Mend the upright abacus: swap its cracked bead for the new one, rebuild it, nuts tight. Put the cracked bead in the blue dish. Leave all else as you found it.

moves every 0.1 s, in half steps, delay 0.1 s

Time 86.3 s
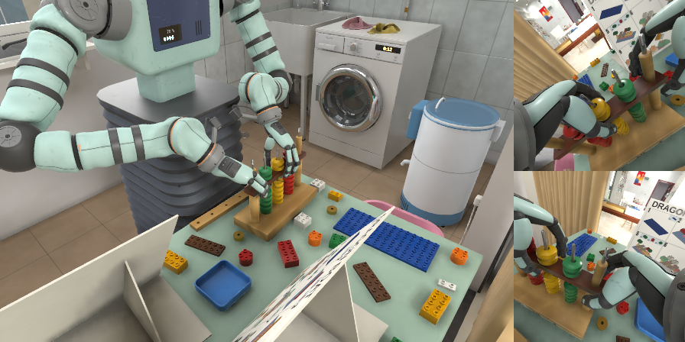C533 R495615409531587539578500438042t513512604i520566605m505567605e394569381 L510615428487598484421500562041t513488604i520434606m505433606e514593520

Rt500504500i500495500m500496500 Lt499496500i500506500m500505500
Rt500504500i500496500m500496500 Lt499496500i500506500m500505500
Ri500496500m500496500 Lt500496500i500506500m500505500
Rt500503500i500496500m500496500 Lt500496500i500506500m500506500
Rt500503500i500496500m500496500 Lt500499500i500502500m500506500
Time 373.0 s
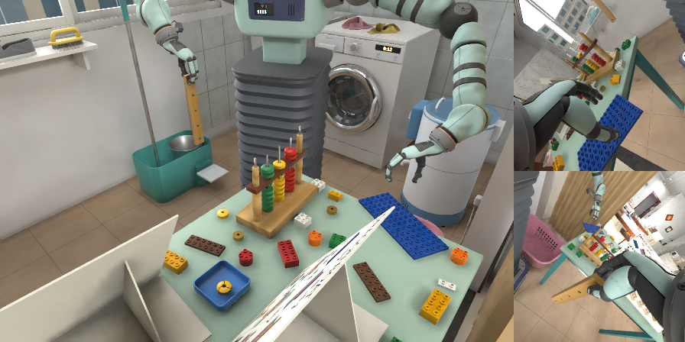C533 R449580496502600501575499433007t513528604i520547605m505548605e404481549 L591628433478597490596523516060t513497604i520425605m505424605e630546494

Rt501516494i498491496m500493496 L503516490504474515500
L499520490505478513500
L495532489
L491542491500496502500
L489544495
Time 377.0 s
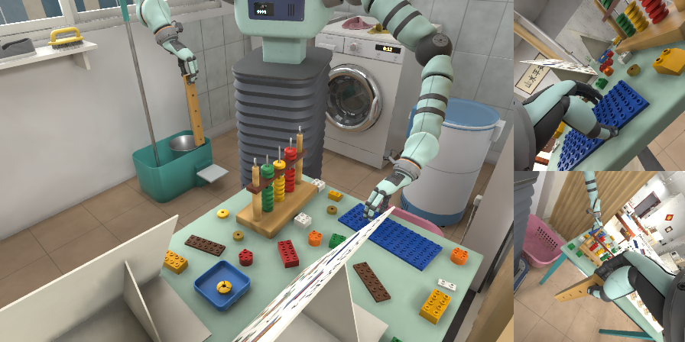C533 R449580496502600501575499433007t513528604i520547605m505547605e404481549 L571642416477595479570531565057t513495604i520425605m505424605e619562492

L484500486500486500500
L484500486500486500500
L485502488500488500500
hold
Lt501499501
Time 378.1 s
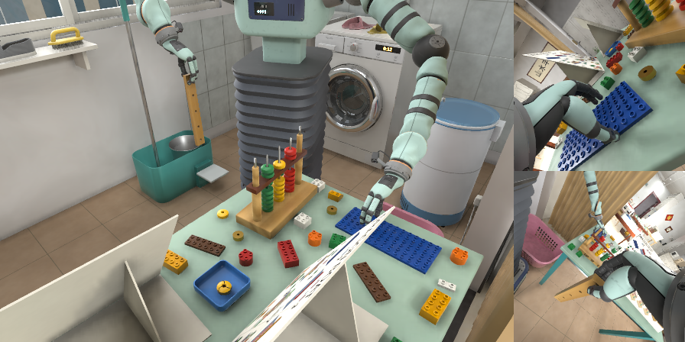C533 R449580496502600501575499433007t513528604i520547605m505547605e404481549 L567642412480595476561531573061t511498605i520425605m505424605e616563490

R510494497495496495500 L508456513t501497500i500504500
R516492498493496491500 L513438524502500502500t500496500
R520492498493494489500 L514430538503500504500t500499500i500501500
R523492497492492487500 L514422550505498509500t500493500i500504500m500504499
R527490493490492485500 L515416556509498511500t500501500i500501500m500501500
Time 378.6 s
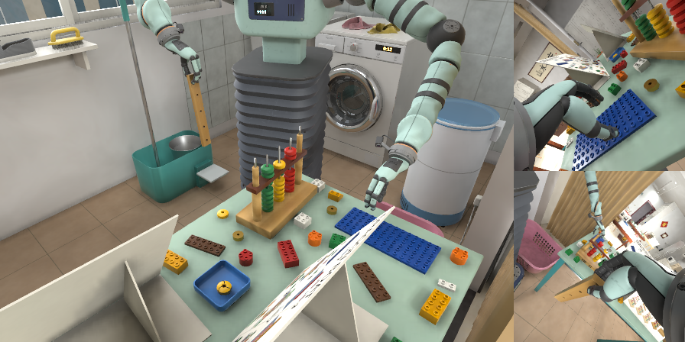C533 R452580494508600497577492436007t513528604i520547605m505547605e401484550 L569630417479595477560531573052t513494605i520429605m505429605e626552492

R527490491490492485500 L515414560511500511500t500494500i500503500m500503500
R527490489490490485500 L513414560511500511500t500501500i500498500m500498500
R527490491490490485500 L513414560511498511500
R527490491490492485500 L513412562511498511500
R527490491490492483500 L506414565511500511500t500501500
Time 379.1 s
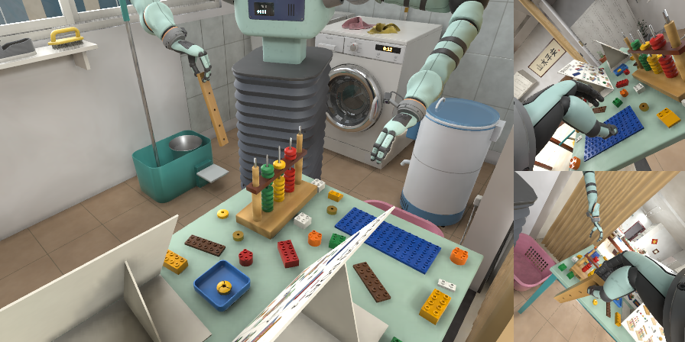C533 R461577491522597490580476445007t513528604i520547605m505547605e396494551 L573607433471594484555530578048t513491605i520430605m505430605e639531502

R527490493490492483500 L494418566512500514500
R527492491490492485500 L474426565514498516500
R527492491490490485500 L456436565516498518500
R529490491488490484500 L440452559521496523500
R529490491488492482500 L427468552523496525500
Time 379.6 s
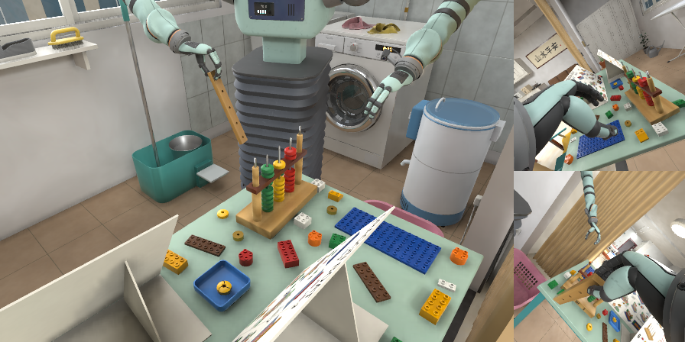C533 R469575488537591484579459455007t513528604i520547605m505547605e393506550 L568586450459591495550527582050t513492605i520430605m505429605e643513513

R527492489490492483500 L416482542523496525500
R529492491490492485500 L409492537521496525500
R527492491490492485500 L405498535521496525500
R527492493492492485500 L403502535519496523500
R523492495492492487500 L401502534520496521500
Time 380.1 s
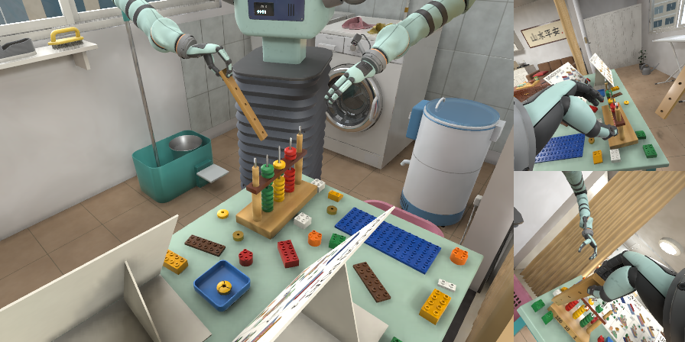C533 R478573484552583479575444466007t513528604i520547605m505547605e393518547 L544582462439579511540519590050t513492605i520430605m505429605e642523507

R519492496493494491500 L403502535520496521500
R513494495495496493500 L403502535519496523500
R510496499497498494500 L407504533518496520500
L424502527514496516500
R500496502498500498500 L445500522510496513500
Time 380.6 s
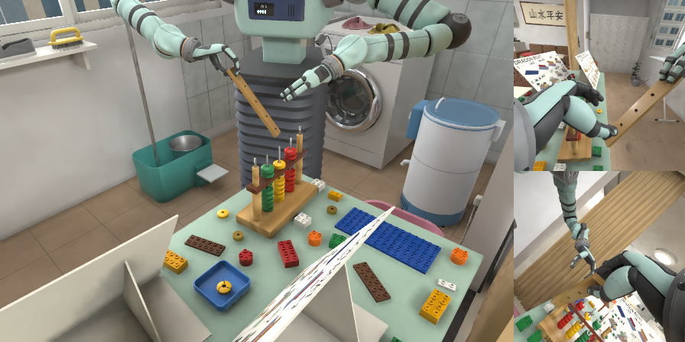C533 R483572482560577478572436473007t513528604i520547605m505547605e394524545 L516583471424562522534509594050t513492605i520430605m505429605e630555499

R500496502 L470498513507498509500
L491498505502500502500
hold
hold
hold
hold
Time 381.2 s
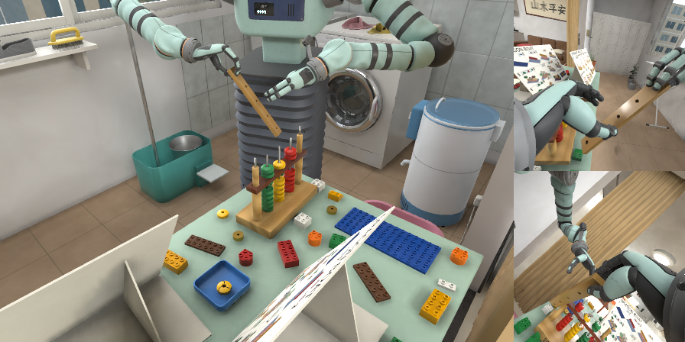C533 R483572482561576477571435473007t513528604i520547605m505547605e394525545 L509583474421556524532506594050t513492605i520430605m505429605e624564499

L502498500
hold
L502498500
hold
hold
L500504498503502504500t500498500i500502500m500502500
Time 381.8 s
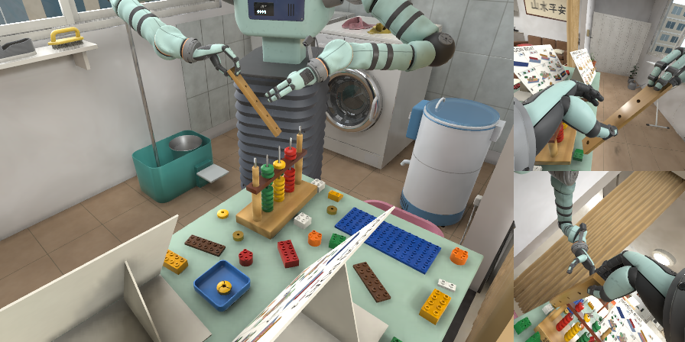C533 R483572482561576477571435473007t513528604i520547605m505547605e394525545 L509583474421556524532506594050t513492605i520430605m505429605e624564499

L497510494505506507500m500501500
L486514498t500492499i500505500m500504500
Rt503517493m499494497 L475518505t500499500i500501500m500501500
L468520512e470532498
L466518514
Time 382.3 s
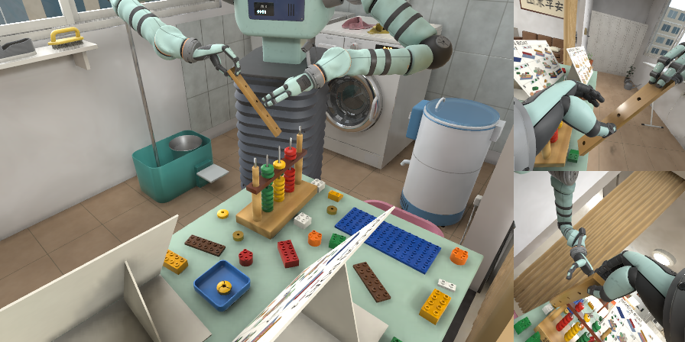C533 R483572482561576477571435473007t513528604i520547605m505548605e394525545 L506587473420553527535504594042t513487604i520433605m505432605e621566498

L470514513i500499500
L479512510
L489506507
L498500504
Rt501516495i498490496m500494498
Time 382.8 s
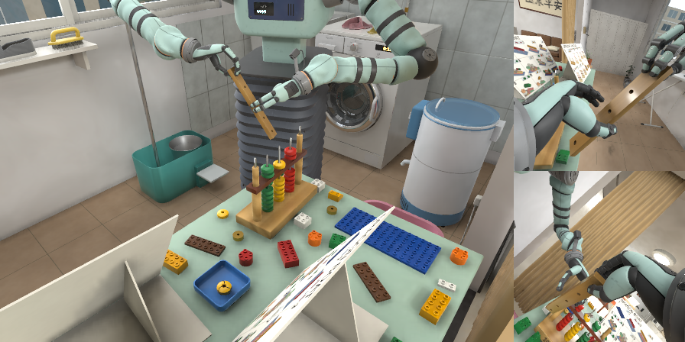C533 R483572482561576477571435473007t514529604i520548605m504548605e394525545 L499592476420553527535504594046t513490605i520432605m505431605e615573499

L500496502500500502500
hold
hold
L498500504503504504500
L494504503507506509500
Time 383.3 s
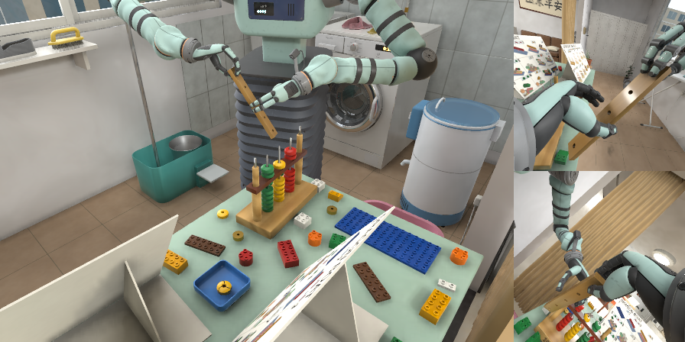C533 R483572482561576477571435473007t513529604i519548605m504548606e394525545 L498592476419552528535504594046t513490605i520432605m505431605e615573499

L492504503509506509500
Rm500493496 L494502503507506507500
L498500502503504504500
hold
hold
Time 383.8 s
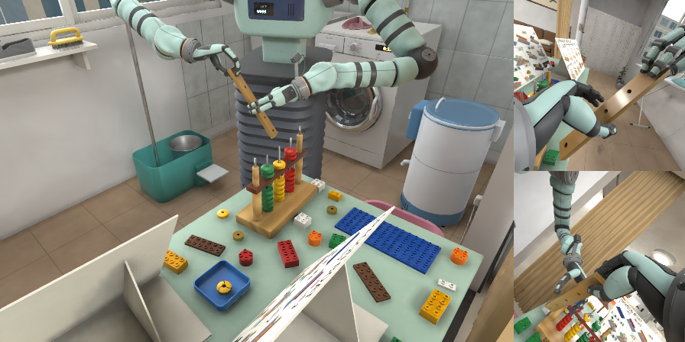C533 R483572482561576477571435473007t513528604i519548605m504548605e394525545 L497593476418545535539501592046t513490605i520432605m505431605e614572497

L502498504t500497500i500503500m500502500
L501498506t500495500i500505500m500505500
Li500505500
Lt500495500i500505500m500505500
Lt500495500i500505500m500505500
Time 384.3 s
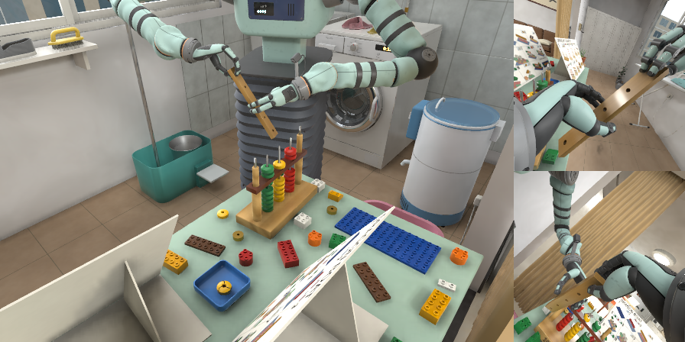C533 R483572482561576477571435473007t513528604i519548605m504548605e394525545 L497593477418545535539501592037t513486605i520436605m505436605e614573498

Li500505500m500505500
Lt500495500i500505500m500505500
Lt500495499i500505500m500504500
Lt500500499i500499500m500505500
Lt500493498i500503499m500502499
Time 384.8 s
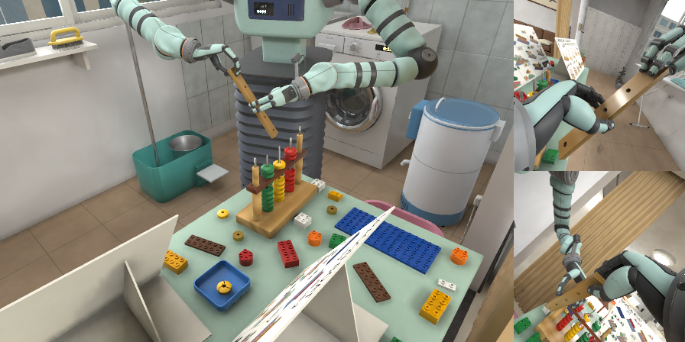C533 R483572482561576477571435473007t513528604i519548605m504548605e394525545 L497593477418545535539501592027t513482605i520442606m505442605e614573498

Lt501481495i499508497m500506497
Lt503471490i498514496m500511495
Rt501512496i499492497m500495498 Lt503470489i498515496m500513495
Rt500504499i500497499m500498499
Rt500499500i500501500m500501500
Rt500499500m500501500
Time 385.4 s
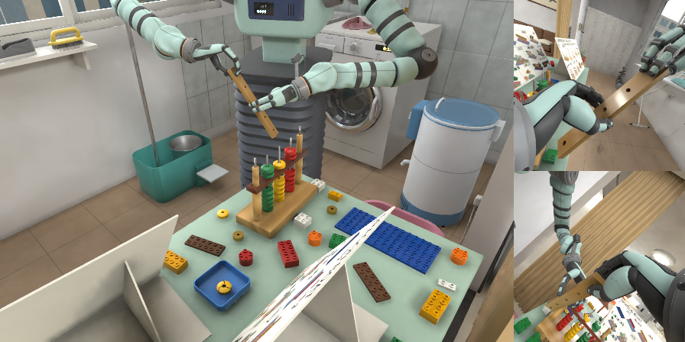C533 R483572482561576477571435473009t513527604i520549605m504549605e394525545 L497593477418545535539501592024t513479604i520442605m506442605e614573498

Rt500499500i499502500m500502500
Rt500498500i500502500m500503500
Rt500494500i500506500m500507500
Rt500489500i500511500m500512500
Rt500487500i500514500m501514500
Rt500491500i500511500
hold
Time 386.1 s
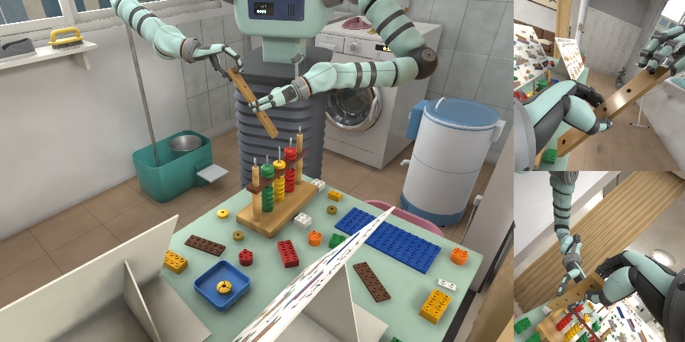C533 R483572482561576477571435473031t513517605i519560605m505561605e394525545 L497593477418545535539501592024t513479604i520442605m506442605e614573498

hold
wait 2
R500496502
R493488505
R487476508
R480466512
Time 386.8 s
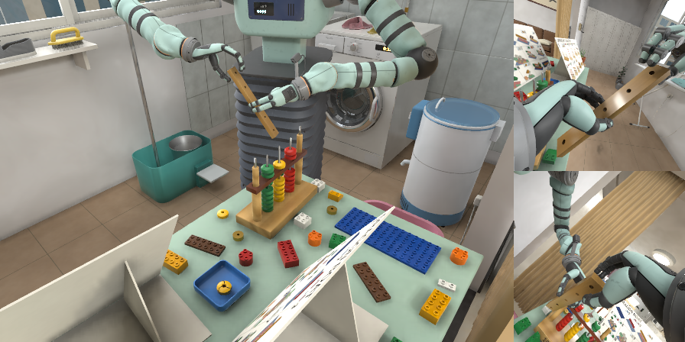C533 R482571483561576477571435473042t513512605i520566605m505566605e393524546 L497593477418545535539501592024t513479604i520442605m506442605e614573498

R472462513500500502500
R466472512503504506500
R462488514508510513500 L502494500
R456504513512516520500 L508484499497500492500
R452516514513520522500 L517472496492500483500t504472489i498515495
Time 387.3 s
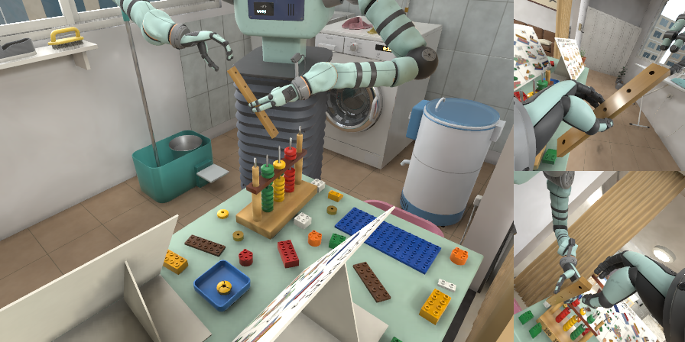C533 R473565485555580477574440468042t513512605i520566605m505566605e391514553 L497592477418545535539501592024t513479604i520442605m506442605e615572498

R450520514513522524500 L523460493489500476500
R448520512513522526500 L529452491487500470500
R448520512515520524500 L531448492488498466500
R450520512515520524500 L531448490488498466500
R462516512512516520500 L532454486488500466500
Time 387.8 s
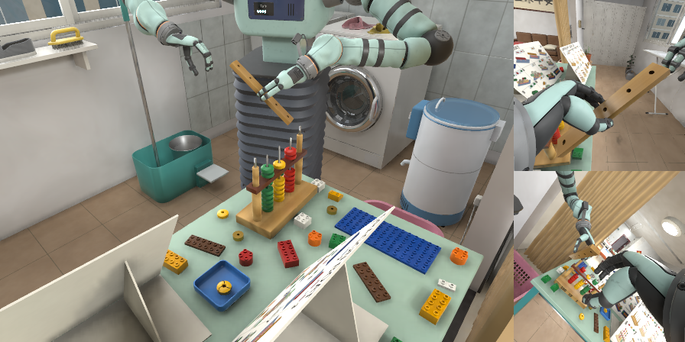C533 R458571489532593480576462447042t513512605i520566605m505566605e391501559 L504583474431566528539501592024t513479604i520442605m506442605e618558488

R473510509506512515500 L534460482488500466500
R485504504503506508500 L541464477488500466500
L548466472488500466500
L550472466488500466500
L553478462486500466500
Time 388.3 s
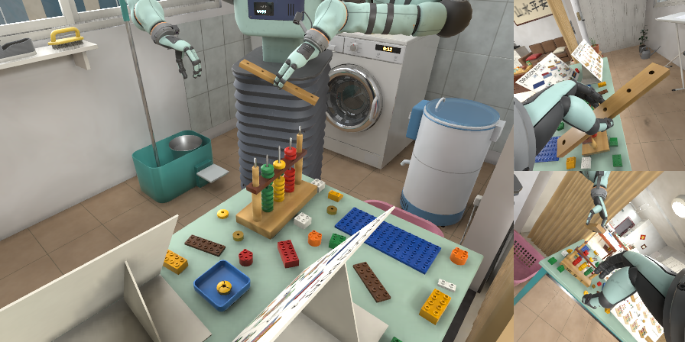C533 R451574490520596483574474438042t513512605i520566605m505566605e393494560 L517573467458589518538499592024t513479604i520442605m506442605e620534480

L553482460486500466500
L551482462488500468500
L540484471491500475500
L529490479494500481500
L515494490495500489500m499514494
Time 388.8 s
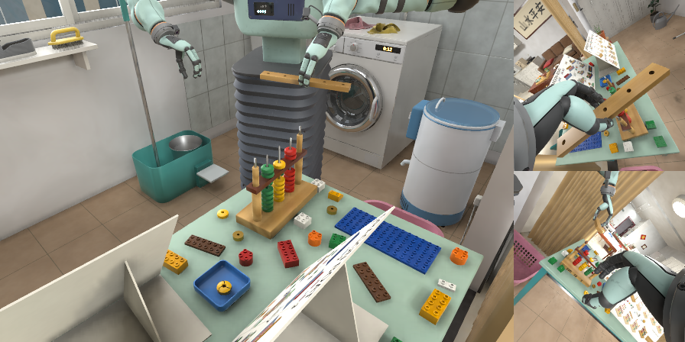C533 R451574490520596483574474438042t513512605i520566605m505566605e393494560 L531569456485599508538499592024t513479604i520442605m506442605e621524481

hold
hold
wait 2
R502498502
L500496504
hold
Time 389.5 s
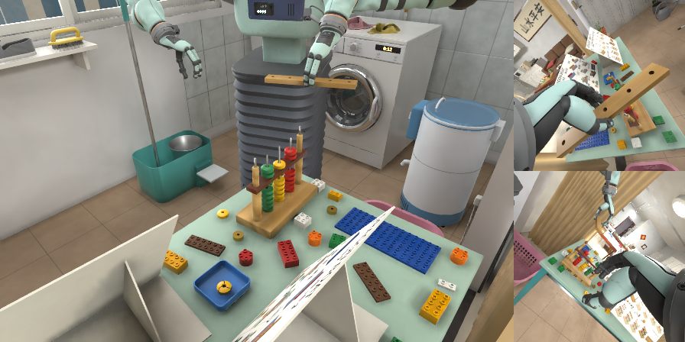C533 R451574490520596483574474438042t513512605i520566605m505566605e393494560 L532569455488599506538499593024t513479604i520442605m506442605e621523481

Lt505472490
hold
hold
R502496500
R507496495498502500500
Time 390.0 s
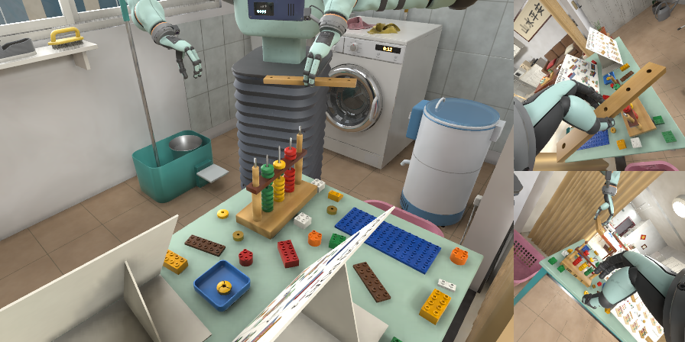C533 R452574490520596483574474438042t513512605i520566605m505566605e393494559 L532569456488599506538499593024t515479604i520442605m506443604e621523480

R514496486494504499500 Lt501472489m499512495
R523494477490506499500
R532492468488508499500
R539490462486512498500
R543486459484516496500e495554473
